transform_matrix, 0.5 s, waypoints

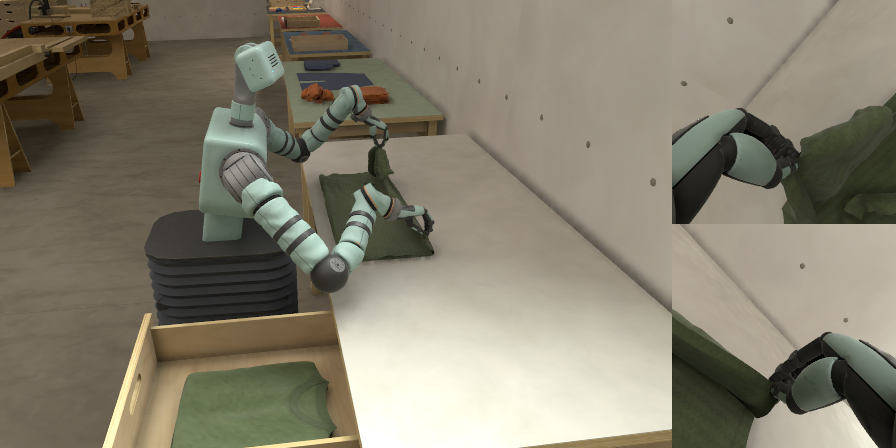R 561 -144 870, 42 0 -91, 91 1 42, 0, tips 12 38 102, 18 46 105, 5 46 105. L 523 359 966, 0 0 -100, -100 -1 0, 0, tips 14 -38 102, 19 -46 105, 7 -44 104. Base. Camera 163 -1506 1594, 9 89 -44, 99 -12 -2
right matrix: -0.011 0.907 0.420 0.561 1.000 0.010 0.004 -0.144 0.000 0.420 -0.907 0.870; gripper: 0.000; thumb: 0.012 0.038 0.102; index: 0.018 0.046 0.105; middle: 0.005 0.046 0.105
left matrix: 0.011 -1.000 0.002 0.523 -1.000 -0.011 -0.005 0.359 0.005 -0.002 -1.000 0.966; gripper: 0.000; thumb: 0.014 -0.038 0.102; index: 0.019 -0.046 0.105; middle: 0.007 -0.044 0.104
base: 0.000 0.000 0.000

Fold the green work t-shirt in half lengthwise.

right matrix: -0.011 0.906 0.423 0.570 1.000 0.009 0.006 -0.118 0.002 0.424 -0.906 0.870; thumb: 0.017 0.066 0.084; index: 0.016 0.023 0.092; middle: 0.004 0.035 0.098
left matrix: 0.012 -1.000 0.004 0.533 -1.000 -0.012 -0.001 0.384 0.001 -0.004 -1.000 0.966; thumb: 0.017 -0.067 0.084; index: 0.015 -0.023 0.092; middle: 0.004 -0.035 0.098
base: -0.010 -0.026 0.000
